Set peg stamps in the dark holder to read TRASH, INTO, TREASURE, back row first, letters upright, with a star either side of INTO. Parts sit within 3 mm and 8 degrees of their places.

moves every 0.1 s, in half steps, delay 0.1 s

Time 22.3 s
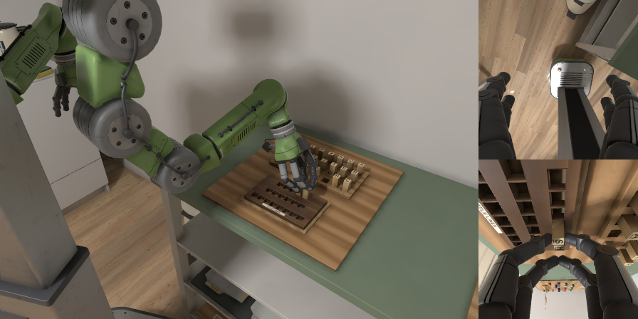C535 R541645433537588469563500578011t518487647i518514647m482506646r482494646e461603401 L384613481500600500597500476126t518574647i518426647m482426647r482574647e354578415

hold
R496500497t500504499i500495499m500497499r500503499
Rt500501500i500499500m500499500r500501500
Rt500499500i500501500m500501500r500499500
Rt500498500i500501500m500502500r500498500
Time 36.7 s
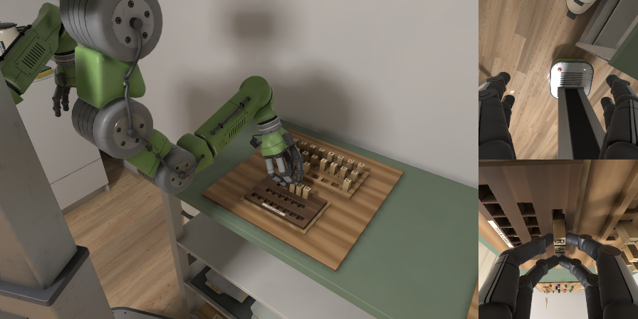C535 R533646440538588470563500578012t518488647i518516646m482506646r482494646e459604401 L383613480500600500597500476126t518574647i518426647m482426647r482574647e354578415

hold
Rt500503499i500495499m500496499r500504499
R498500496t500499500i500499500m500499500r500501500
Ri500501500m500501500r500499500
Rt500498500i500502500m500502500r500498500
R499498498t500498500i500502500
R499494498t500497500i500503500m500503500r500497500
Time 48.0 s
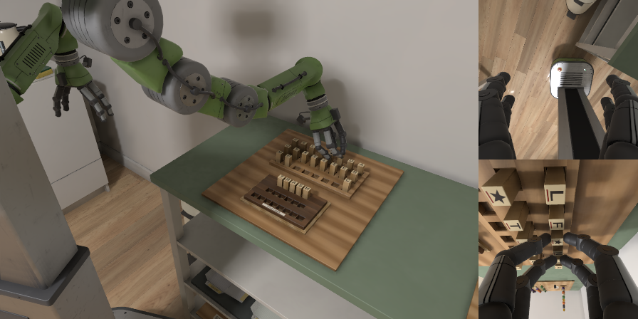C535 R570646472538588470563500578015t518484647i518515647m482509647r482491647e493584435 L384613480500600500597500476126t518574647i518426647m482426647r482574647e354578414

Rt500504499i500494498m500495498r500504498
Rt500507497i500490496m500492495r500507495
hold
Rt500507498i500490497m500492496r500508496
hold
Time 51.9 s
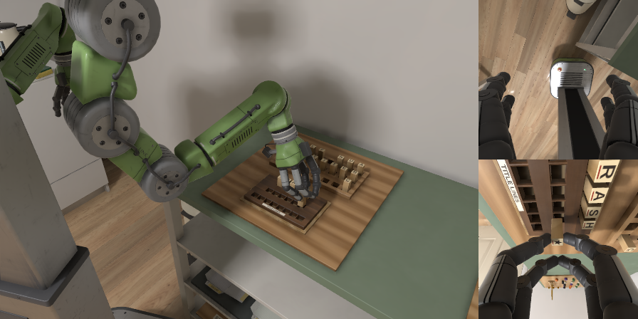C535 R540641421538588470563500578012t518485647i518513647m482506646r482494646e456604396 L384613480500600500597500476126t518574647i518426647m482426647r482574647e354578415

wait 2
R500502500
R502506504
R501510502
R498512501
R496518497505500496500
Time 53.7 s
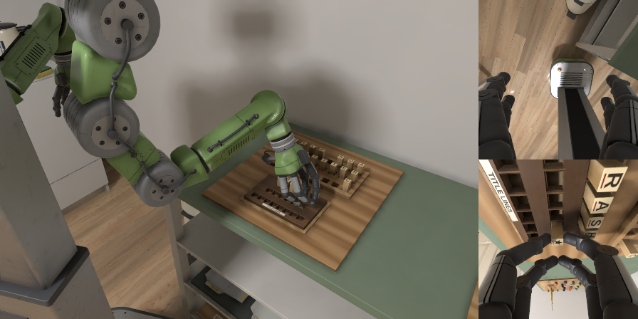C535 R540646421540587473563495577015t518484647i518515647m482507646r482492646e454605394 L384613480500600500597500476126t518574647i518426647m482426647r482574647e354578415

R497480499t500496500i500504500m500506500r500494500
R499462503m500509500r500492500
R501462520t500501500i500502500r500493501
R497472541m500506501r500495501
R497484568498500501500
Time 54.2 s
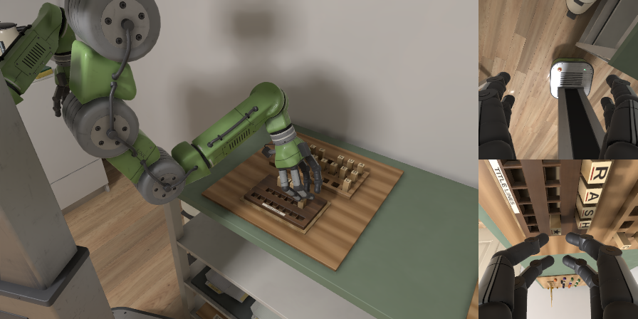C535 R540640424540587473563495577021t518481647i518518647m482516646r482484646e456604396 L383613480500600500597500476126t518574647i518426647m482426647r482574647e354578415

R496490588m500502500
R494496600499500503500r500499500
R494498600499500503500
R494498600499500503500
R494498600
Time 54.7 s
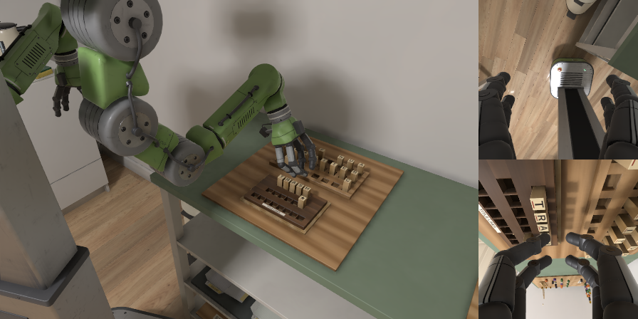C535 R539638444539587471563497577020t518482647i518518647m482518646r482482647e464602407 L384613481500600500597500476126t518574647i518426647m482426647r482574647e354578415

R495496597499498503500
R494498598
R494496598
R495498596500500500500
R496506580
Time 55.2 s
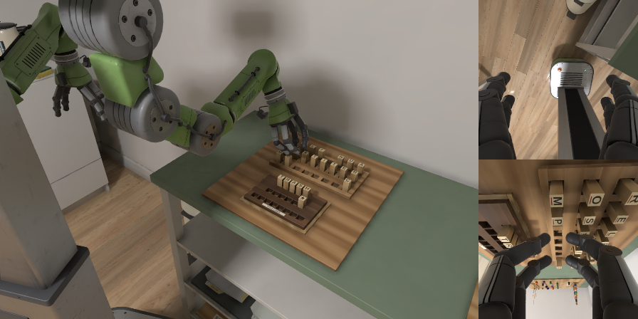C535 R538638470538587469563500578020t518482647i518518647m482518646r482482647e473595426 L384613480500600500597500476126t518574647i518426647m482426647r482574647e354578415

R496516557
R498522528
R497524508
R498524496
R498520496
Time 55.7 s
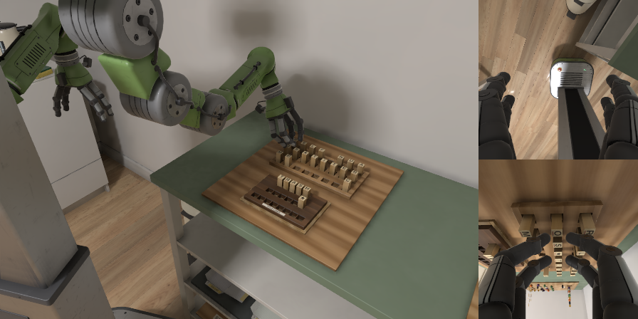C535 R538642483538587469563500577020t518482647i518518647m482518646r482482647e476591436 L384613481500600500597500476126t518574647i518426647m482426647r482574647e354578414

hold
R499502498
hold
hold
R499500498t500503500i500496499m500498500r500503500
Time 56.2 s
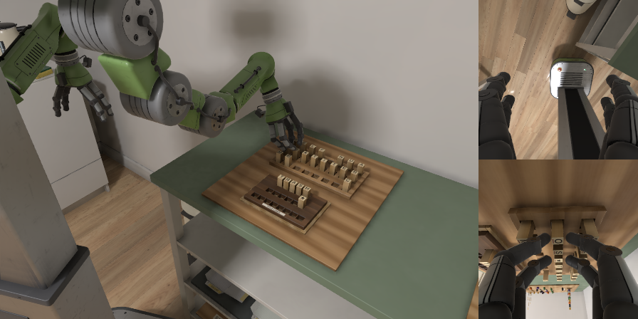C535 R538645483538587469563500578020t518482647i518518647m482518646r482482647e475592435 L384613481500600500597500476126t518574647i518426647m482426647r482574647e354577415

R500502496t500505500i500494499m500496500r500506500
Rt500505500m500496500
Rt500505500i500495500m500495500r500506500
Rt500500499i500501500m500495500r500506500
Rm500495500r500506499
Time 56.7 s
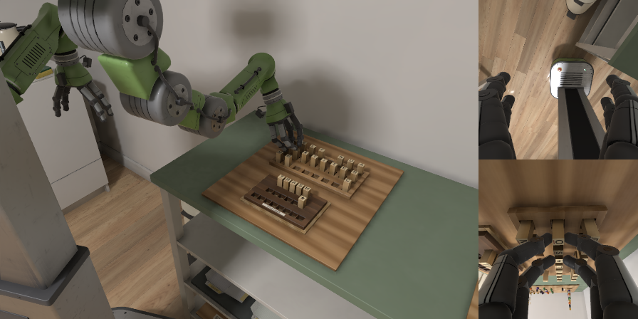C535 R538646483538587470563500578013t518486647i518515647m482513646r482489647e475592435 L384613480500600500597500476126t518574647i518426647m482426647r482574647e354577414

Ri500500499m500495500r500506499
Rm500495500
Rm500495500r500503500
Ri500498499m500498499r500501499
Rt500504499i500493498m500494497r500506497
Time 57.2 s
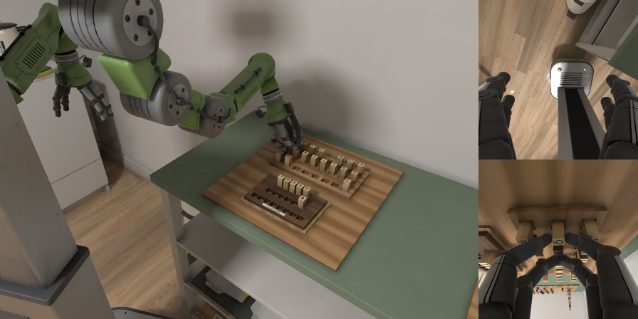C535 R538646483538587469563500578015t518485646i518516646m482508647r482494647e475592435 L384613480500600500597500476126t518574647i518426647m482426647r482574647e354577414

Rt500506498i500491497m500493496r500508496
hold
R499496498m500493497r500508497
R499486498
R499472498
R499450498
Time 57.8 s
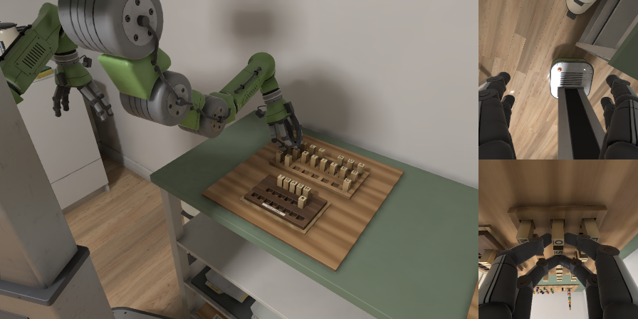C535 R538645483538587470563500578012t518486646i518514646m482507646r482495646e475592435 L384613481500600500597500476126t518574647i518426647m482426647r482574647e354577414

R498434496
R501440479
R507458459
R511480430
R514488414
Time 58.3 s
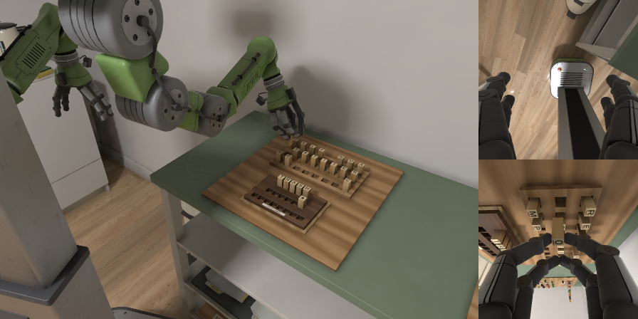C535 R539632479538587470563499578012t518486646i518514646m482507646r482495646e475591433 L384613481500600500597500476126t518574647i518426647m482426647r482574647e354577414

R514496403
R511498402
R508500401
R504500401
R497500402
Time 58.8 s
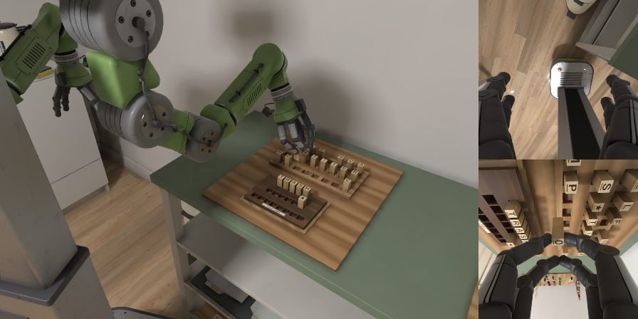C535 R542631456538588470563499578012t518486646i518514646m482507646r482495646e471597417 L384613480500600500597500476126t518574647i518426647m482426647r482574647e354577415

R491500402
R483498404
R474500408
R470506428e456506454
R473514448e464504466
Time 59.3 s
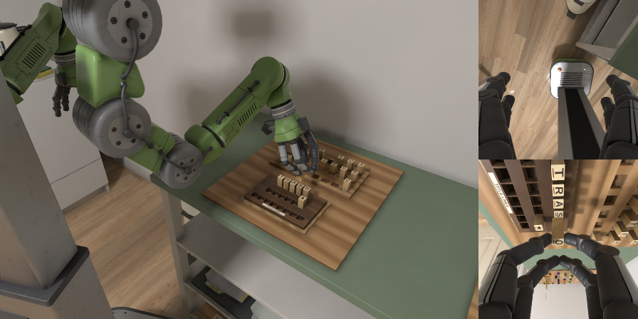C535 R539631431538588470563499578012t518486646i518514646m482507646r482495646e461602401 L384613480500600500597500476126t518574647i518426647m482426647r482574647e354577415

R484528472e476506478
R494542487e488510488
R501540497
R504530498
R502516499
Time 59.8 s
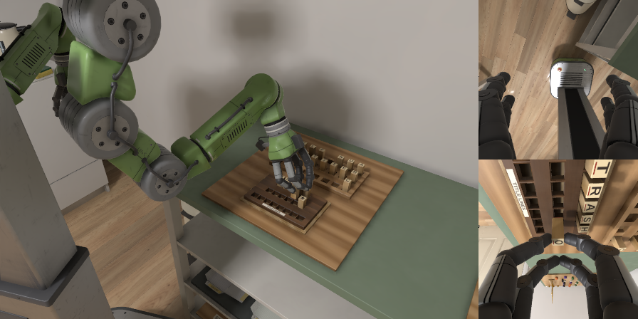C535 R536639424538587469563500578012t518486646i518514646m482507646r482495646e455604396 L383613480500600500597500476126t518574647i518426647m482426647r482574647e354578415

R499506498
hold
hold
R499502498
R499506498
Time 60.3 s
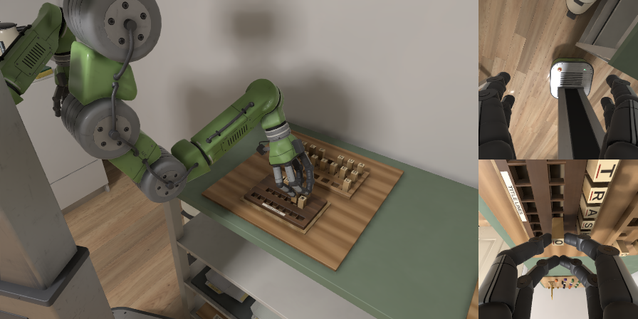C535 R536641424538587470563500578012t518486646i518514646m482507646r482495646e455604396 L384613480500600500597500476126t518574647i518426647m482426647r482574647e354578415

R499510498
R499514498
R498518496505500497500
R496518497508500494500
R496510497506500495500
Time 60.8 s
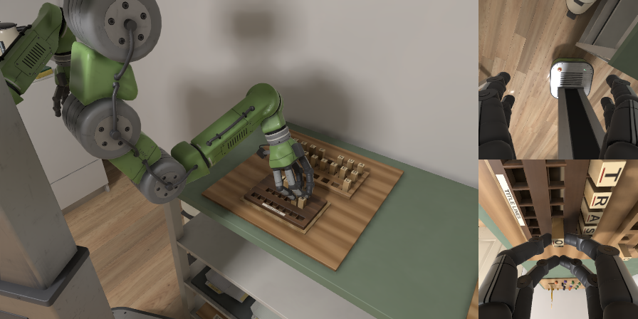C535 R537644424538588470563499578012t518486646i518514646m482507646r482495646e454605395 L384613480500600500597500476126t518574647i518426647m482426647r482574647e354578415

R497502499
hold
hold
Rt500504499i500495499m500495498r500505498
R498500496t500501499i500498499m500498499r500502499
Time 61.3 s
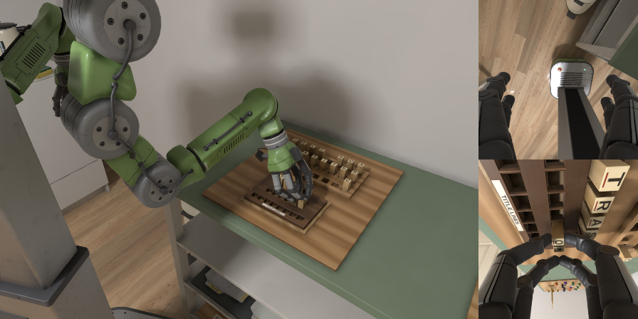C535 R536646424540587473563495577012t518486646i518514646m482507646r482495646e452606393 L383613480500600500597500476126t518574647i518426647m482426647r482574647e354578415

Rt500499500i500501500m500501500r500499500
Rt500498500m500501500r500499500
Rt500498500i500502500m500502500r500498500
R499494498t500497500i500502500m500502500r500497500
R500478500t500497500i500504500m500504500r500496500
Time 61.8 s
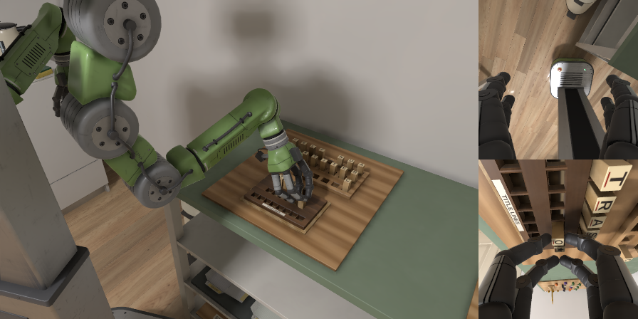C535 R536646424540587473563495577016t518484646i518516646m482509646r482493646e452606393 L384613480500600500597500476126t518574647i518426647m482426647r482574647e354578415

R502464504t500498500i500502500m500508500r500491500
R511462515t500501500r500491500
R525472526498500501500t500501500i500499500
R543482544
R556490557497500504500
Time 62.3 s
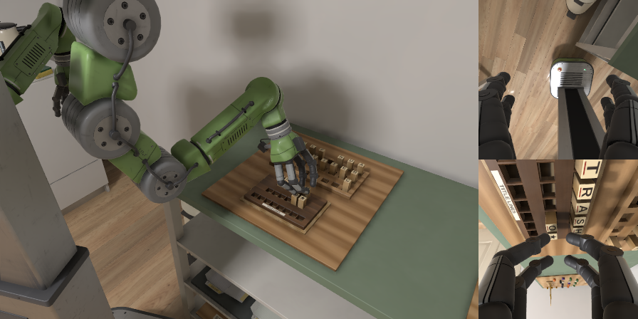C535 R540639428540587472563496577020t518482646i518518646m482517646r482483646e459604399 L383613480500600500597500476126t518574647i518426647m482426647r482574647e354578415

R562496566m500501500
R564498565498500501500r500499500
R564498565
R561496564498498501500
R561496564
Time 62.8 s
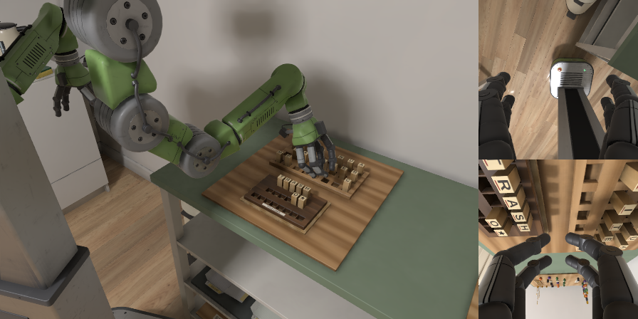C535 R554638443538587470564499577019t518482646i518518646m482518646r482482646e473600412 L384613481500600500597500476126t518574647i518426647m482426647r482574647e354578415

R559498563
R549506552500500500500
R533516537
R518524518
R504526505
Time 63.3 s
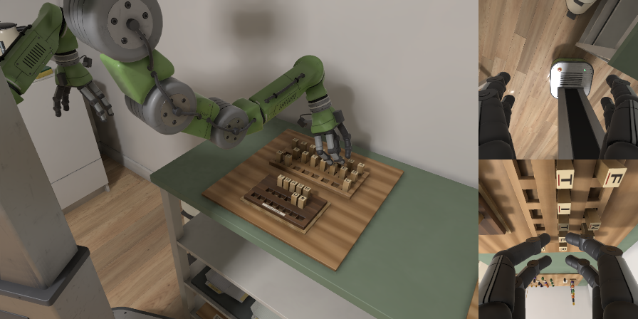C535 R568640457537587468563501577019t518482646i518518646m482518646r482482646e488591425 L384613481500600500597500476126t518574647i518426647m482426647r482574647e354578415

R496524497
R496518497
R497510499
hold
hold
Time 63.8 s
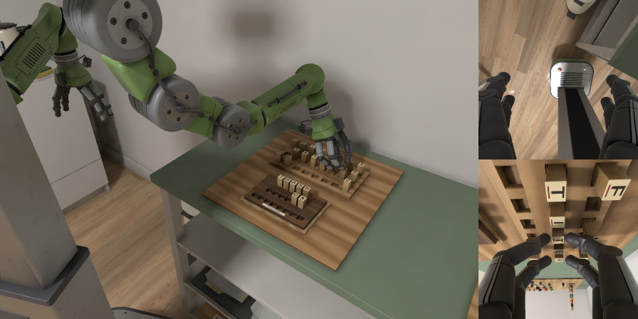C535 R569645458538587469563500578019t518482646i518518646m482518646r482482646e488592425 L384613480500600500597500476126t518574647i518426647m482426647r482574647e354578415

hold
hold
hold
R496496497
hold
hold
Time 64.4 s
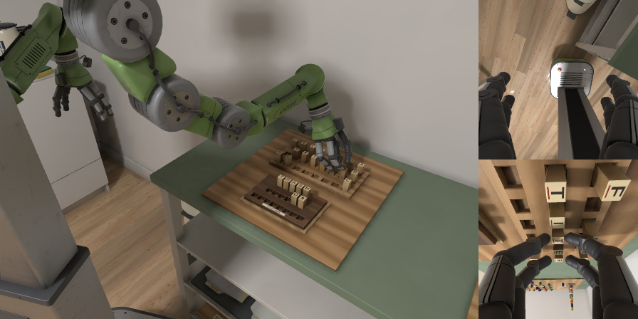C535 R569645458538587469563500578019t518482646i518518646m482518646r482482646e488592425 L384613480500600500597500476126t518574647i518426647m482426647r482574647e354578415

hold
Rt500504500i500496500m500495500r500504500
R498500501
Rt500504500i500496500r500504500
Rt500499500i500501500m500495500r500504500
Rt500499500i500501500m500495500r500504500
Rm500495500r500504500
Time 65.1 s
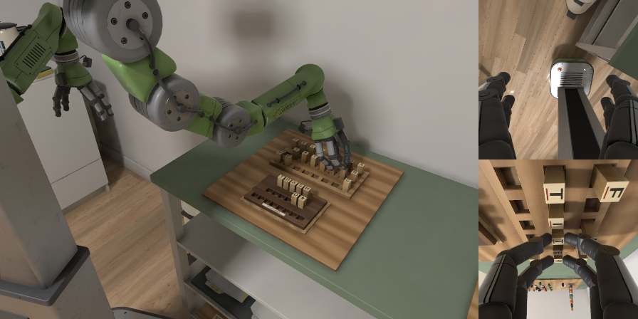C535 R569645458538587469563500578014t518485647i518515647m482513647r482486646e488592426 L384613480500600500597500476126t518574647i518426647m482426647r482574647e354578415

Rm500495500r500505500
Rm500495500r500505500
Rm500496500r500505500
Ri500499500m500499500r500502500
Rt500504498i500494498m500494497r500505497
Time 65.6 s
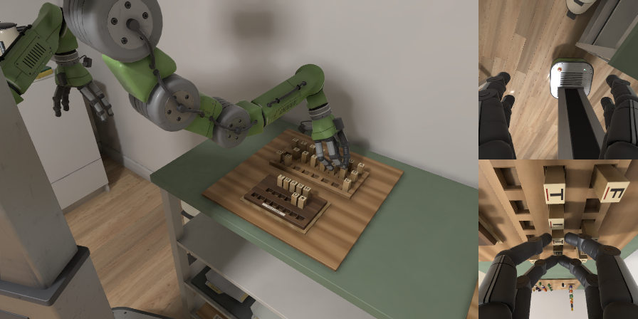C535 R569645458538587469563500578016t518484647i518516647m482506647r482492647e488592426 L384613480500600500597500476126t518574647i518426647m482426647r482574647e354578415

Rt500502500i500498500m500497500r500503500
Rt500500501m500498499r500501500
R497494499t500503499i500495498m500494497r500506497
R497484499t500505497i500491496m500491495r500509495
R497470499i500492497r500509496
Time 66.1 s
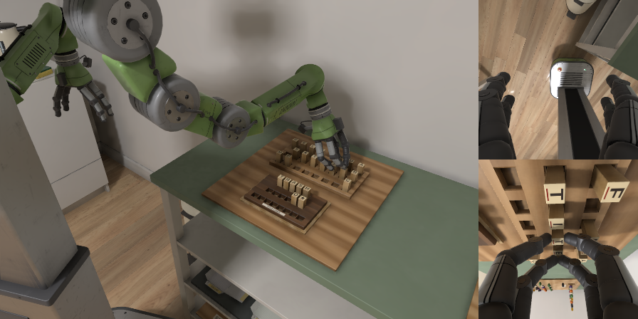C535 R569645458538587469563500578014t518485647i518515647m482506647r482493647e488592426 L384613480500600500597500476126t518574647i518426647m482426647r482574647e354578415

R497450499t500506498m500491496r500509496
R496436495
R481442489
R465458477i500492498
R444478462500500500500
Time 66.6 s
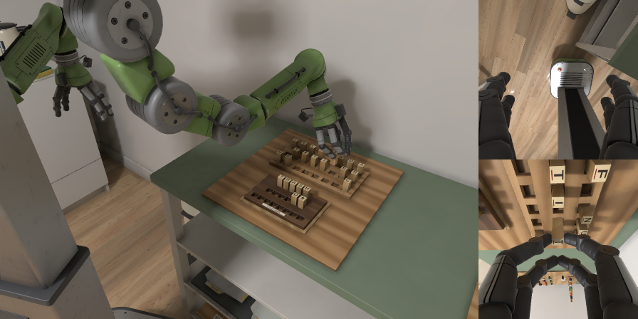C535 R568634457538587470563500578012t518486646i518514646m482505646r482493646e487590425 L384613480500600500597500476126t518574647i518426647m482426647r482574647e354578415

R430488451
R421496445
R422498442
R423502441
R425502440
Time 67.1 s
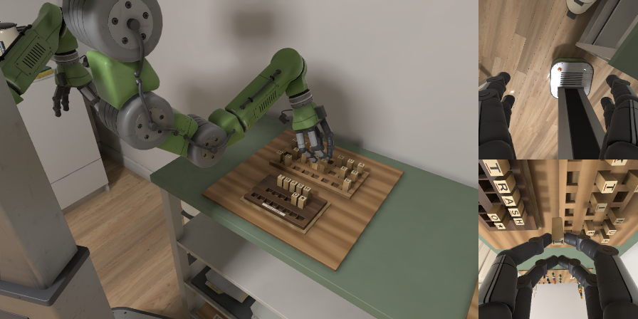C535 R551630446538587470563499578012t518486646i518514647m482505646r482493646e473598413 L384613480500600500597500476126t518574647i518426647m482426647r482574647e354577415

R427502435
R433502434
R447508443
R462516456
R479530475
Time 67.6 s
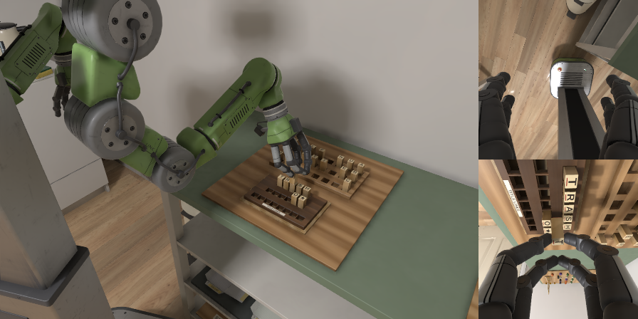C535 R533631430538587470563499578012t518486646i518514647m482505646r482493646e456602397 L383613480500600500597500476126t518574647i518426647m482426647r482574647e354578415

R494540487
R501540497
R503532496
R501518497
hold
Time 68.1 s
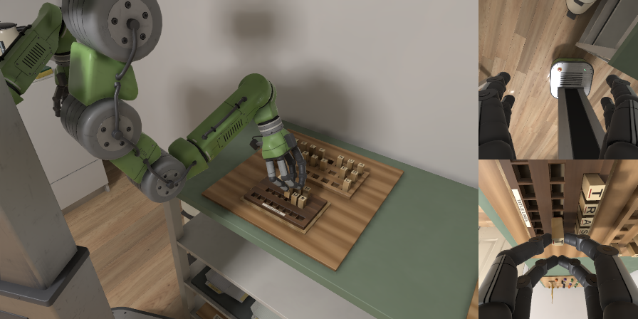C535 R532640428538587469563500578012t518486646i518514647m482505646r482493646e454604395 L384613481500600500597500476126t518574647i518426647m482426647r482574647e354578415

hold
hold
R500502500502500499500
R501506502503498496500
R501510502
